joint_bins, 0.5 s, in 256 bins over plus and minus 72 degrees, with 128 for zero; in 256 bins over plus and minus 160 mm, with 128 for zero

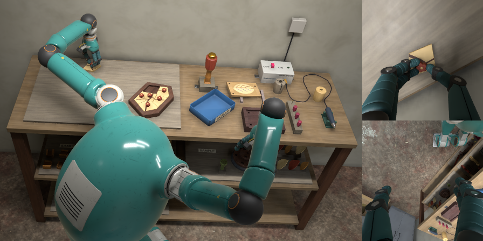R joints 68 139 0 113 -34 107 125, 290 -331 1113, 0 0 -100, 0 100 0, 126, tips 0 -75 146, 12 74 147, -12 74 147. L joints 131 135 -108 88 -81 88 81, 285 680 842, 0 0 -100, -21 98 0, 13, tips 0 16 145, 12 -13 147, -12 -15 147. Torso joints 334. Base. Camera -542 -767 2190, 50 48 -72, 76 -65 9

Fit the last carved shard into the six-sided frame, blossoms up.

128 128 128 128 128 128 128 255 128 128 128 128 128 128 128 128 128 127 128 140 131 128 139 120 0 128 129 129 128 128 128 128 128 128 129 128 128 128
